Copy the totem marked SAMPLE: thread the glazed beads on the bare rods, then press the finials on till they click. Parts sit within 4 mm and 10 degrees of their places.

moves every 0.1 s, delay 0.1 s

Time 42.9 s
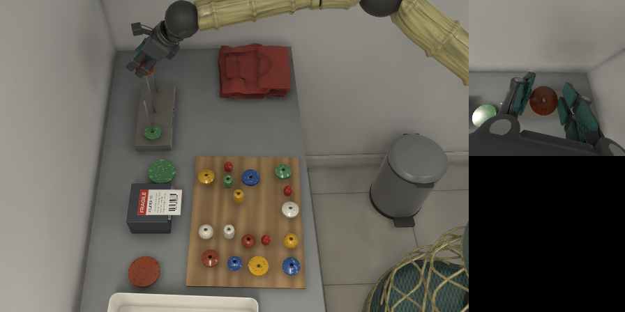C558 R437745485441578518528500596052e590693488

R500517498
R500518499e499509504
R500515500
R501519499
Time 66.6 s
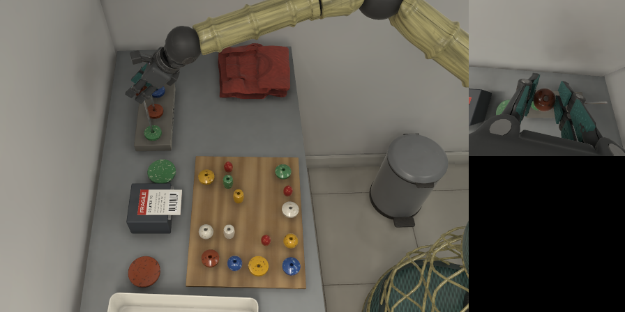C558 R437749464439579512520501598038e588692484

R500506499
R500512499
R500514499
R500512499
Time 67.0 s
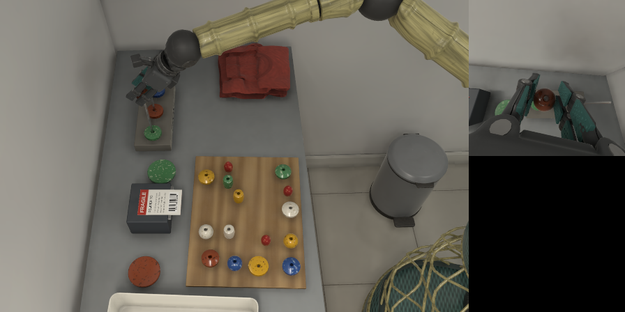C558 R437752464439579512520501598038e588692484

R501516499
R501524499
R500534499e496514503
R500540500e496517504
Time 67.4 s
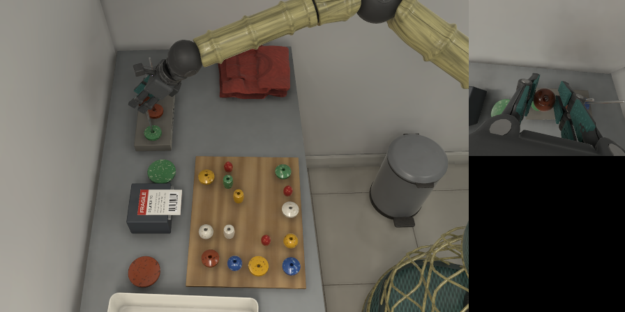C558 R437764463440579512520501598038e586696485

R501542500e495517503
R501541500e495516501
R501539499e494515499
R501536499e494515499
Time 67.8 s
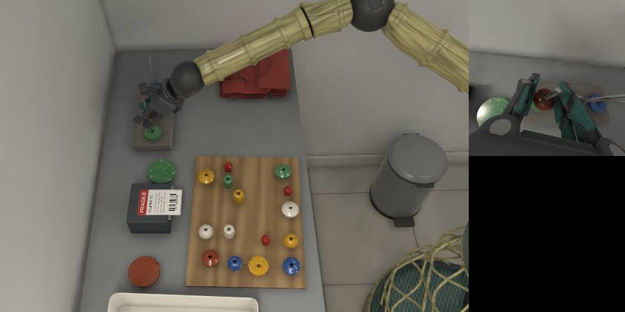C558 R437782463440579512520501598038e584704485

R501527500
R500517500
R500506499
hold
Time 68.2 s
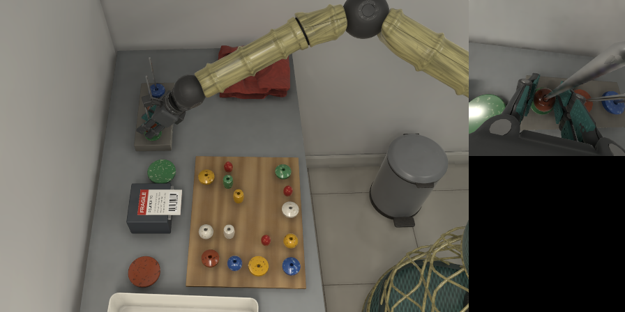C558 R437791464439579512520501598038e582707485

hold
hold
R501500500500500500512
hold
hold
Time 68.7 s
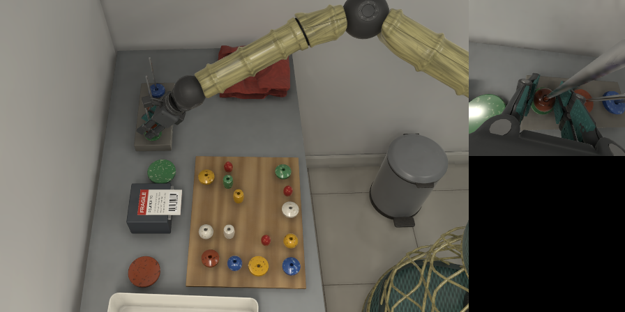C558 R437791463440579512520501598044e582707485

hold
hold
hold
R505497498
R512493496
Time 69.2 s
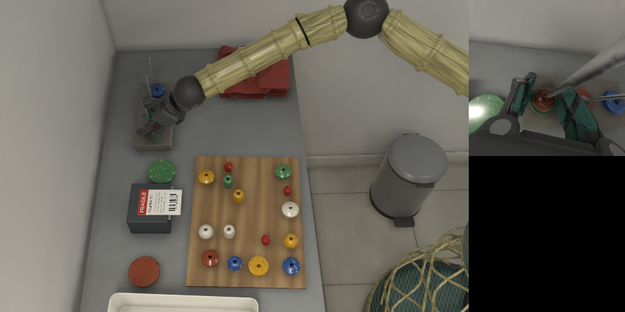C558 R438791463440579512520501598050e582707485

R525487492e515478512
R536484485e520470514
R539483475500499500500e520468510
R538485465500498499508e516470503
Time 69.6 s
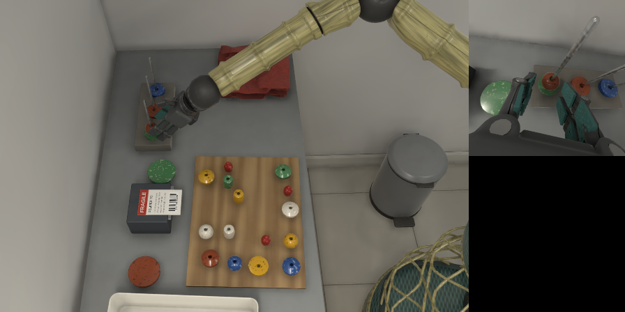C558 R449785458439578512520501598050e588698489

R534489457500498499500e510474496
R529492453500497499500e505478490
R527496451500497499500e501483487
R526499450500497499500e499485485
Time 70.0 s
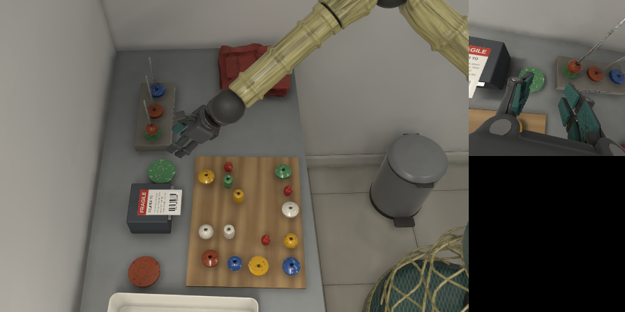C558 R463781440438578510516501599058e593686488

R526501449500497499500e497487483
R526501449500497499500e496488482
R526503451500497499500e496490482
R526504451500497500500e495491480
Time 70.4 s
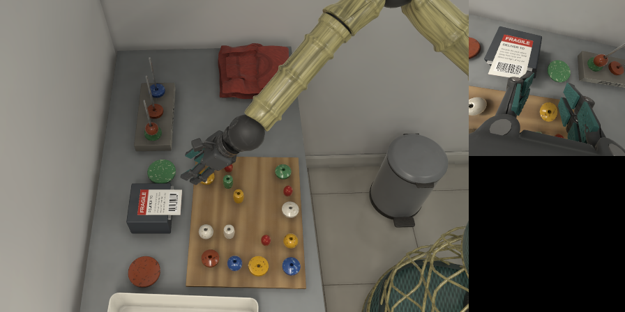C558 R475781418439579507512500599058e592680481

R526505451500497500500e494493479
R526504450500497499500e493493478
R526505450500497499500e492494476
R525505452500497500500e492495475
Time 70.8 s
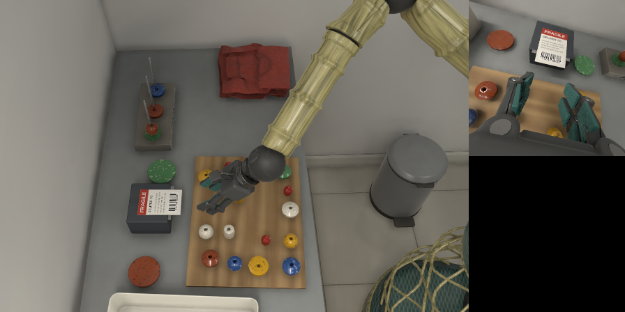C558 R486783396438579505508500600058e590676471

R525506453500497500500e492496475
R523505455500497500500e492497474
R521504459e493498476
R519504463499498499500e494498478
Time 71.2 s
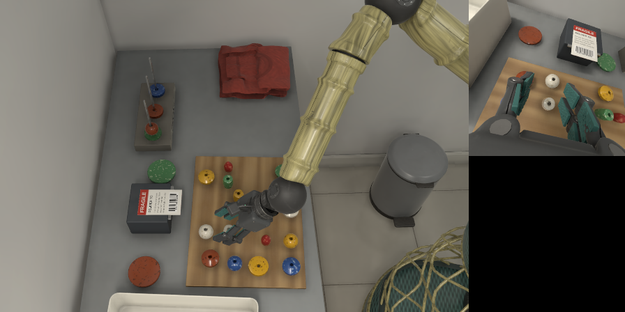C558 R496785376438578503504500600058e586674460

R516503470e495499481
R513502476500499500500
R510502482
R507501487
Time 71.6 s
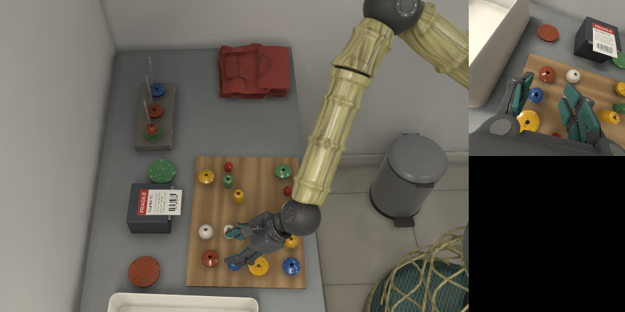C558 R503786363438579501502500600058e584673450

R504501492
hold
R500500499
hold
hold
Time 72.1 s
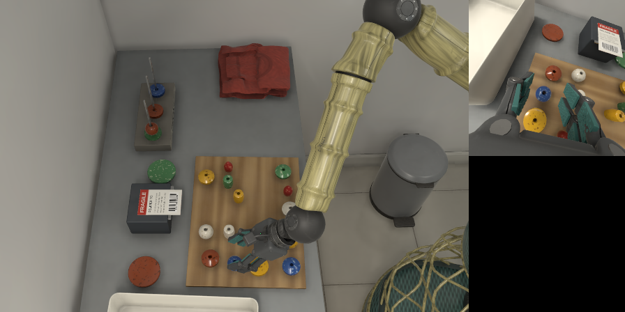C558 R504787361438579501502500600058e583673448

hold
hold
hold
R500501501
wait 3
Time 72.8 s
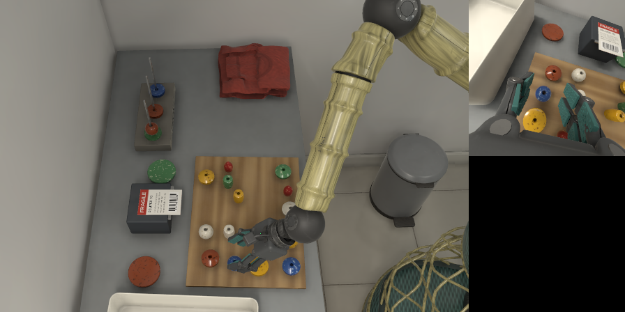C558 R504787361438579501502500600058e583673448

R498507500
R495516501
R492524501e489518498
R490527500
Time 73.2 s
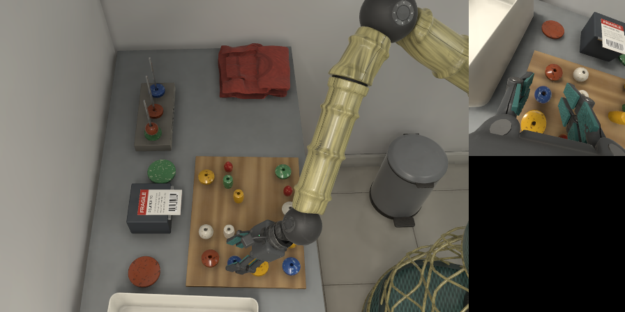C558 R502792361438579501502500600058e582675447

R492523500
R495515499
R498506500
hold
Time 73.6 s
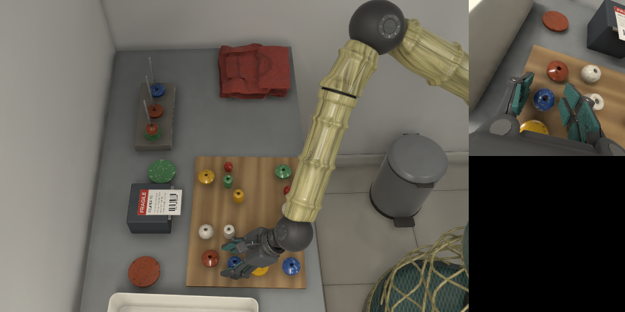C558 R499801361438579501502500600058e578682446

hold
R500500500500500500475
hold
hold
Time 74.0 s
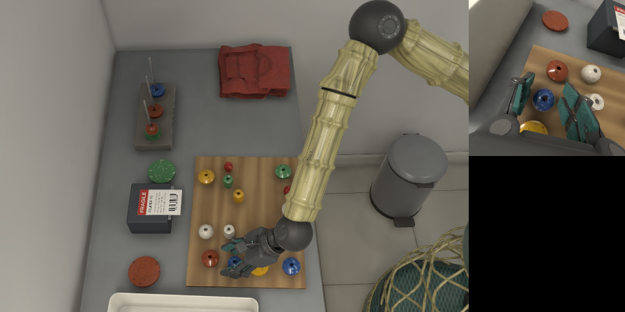C558 R499801361438579501502500600046e577683446

hold
hold
R501500500500500500493
R501500500500500500504
hold
